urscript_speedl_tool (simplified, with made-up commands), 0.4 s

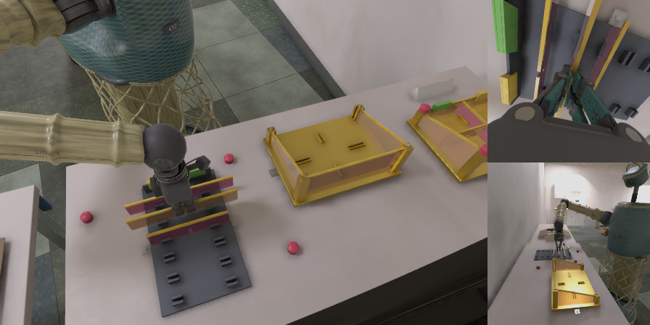R -155 675 350, 0 100 0, 31 0 -95, 4. Base. Camera 736, -1 82 58, 100 1 0

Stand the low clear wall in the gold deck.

speedl(in_tool([0.077, -0.028, -0.147, 0.00, 0.00, 0.00]), a=5)
rq_move(255)
set_base([0.000, 0.000, 0.000])
